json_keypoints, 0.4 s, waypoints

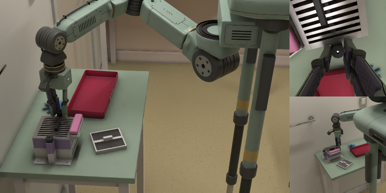R 713 72 838, 0 0 -100, 97 -25 0, 21. Base. Camera 328 1284 1690, 8 -84 -54, -100 -9 0
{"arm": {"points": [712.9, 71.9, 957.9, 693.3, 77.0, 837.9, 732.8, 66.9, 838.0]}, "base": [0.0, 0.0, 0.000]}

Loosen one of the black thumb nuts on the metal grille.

{"arm": {"points": [712.8, 71.0, 958.9, 698.3, 61.1, 838.9, 727.3, 80.9, 838.9]}}
